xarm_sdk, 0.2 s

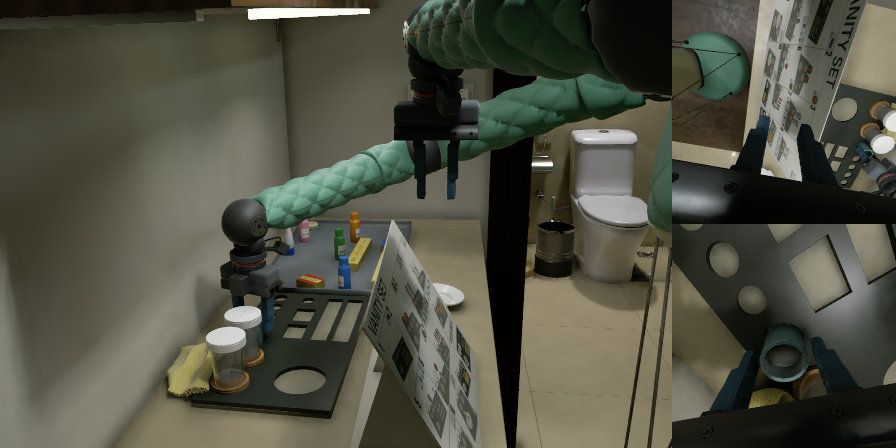R 868 -232 50, -1 0 -100, -84 54 0, 56. L 568 55 382, 0 0 -100, 97 -24 -1, 30. Base. Camera 740 921 620, -3 -95 -31, -100 5 -4
right.set_servo_cartesian([868.0, -232.3, 50.2, 179.7, -0.2, -122.4])
right.set_gripper_position(433)
left.set_servo_cartesian([568.2, 54.6, 382.0, -179.7, -0.2, 75.9])
left.set_gripper_position(231)
base.move(0.0, 0.0, 0.0)

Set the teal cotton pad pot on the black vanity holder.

right.set_servo_cartesian([867.9, -232.1, 50.1, 179.8, -0.2, -122.4])
right.set_gripper_position(448)
left.set_servo_cartesian([568.4, 54.7, 381.8, -179.7, -0.2, 75.9])
